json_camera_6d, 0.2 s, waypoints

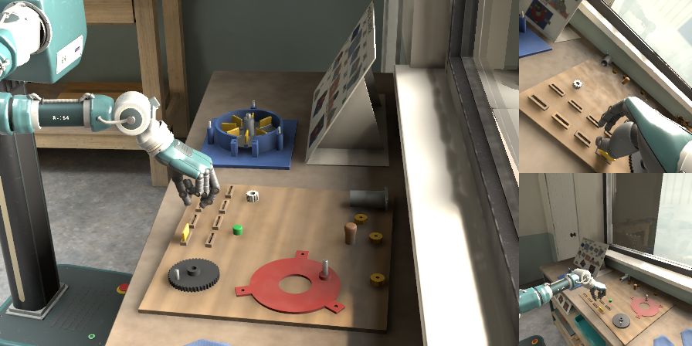R -127 52 1665, 3 88 47, 100 0 -7, 16, tips 15 32 125, 24 62 126, 6 63 125, -10 40 67, -21 39 59. Base. Camera 906, -3 -88 -47
{"arm": {"position": [-0.127, 0.052, 1.665], "rotation": [0.058, -0.475, 0.878, 0.998, -0.001, -0.066], "gripper": 0.016, "thumb": [0.015, 0.032, 0.125], "index": [0.024, 0.062, 0.126], "middle": [0.006, 0.063, 0.125], "ring": [-0.010, 0.040, 0.067], "little": [-0.021, 0.039, 0.059]}, "base": [0.000, 0.000, 0.000]}

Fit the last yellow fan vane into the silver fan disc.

{"arm": {"position": [-0.143, 0.077, 1.639], "rotation": [0.127, -0.475, 0.871, 0.991, 0.033, -0.127], "gripper": 0.016, "thumb": [0.015, 0.032, 0.125], "index": [0.024, 0.062, 0.126], "middle": [0.006, 0.063, 0.125], "ring": [-0.010, 0.040, 0.067], "little": [-0.022, 0.040, 0.059]}, "base": [0.000, -0.001, 0.001]}
